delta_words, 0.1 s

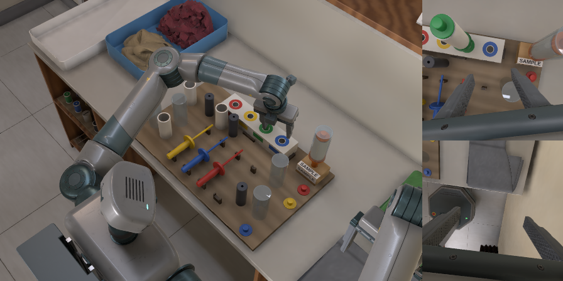R 341 984 403, 0 100 0, 68 0 -74, 128. L 212 1232 980, 15 96 23, 87 -2 -49, 74. Base. Camera 1461, 0 80 60, 100 0 0

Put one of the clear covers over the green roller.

R right 0 tipaway 0 L right 7 down 16 near 34 tipaway 2 cw 10 tipright 1 B500500500
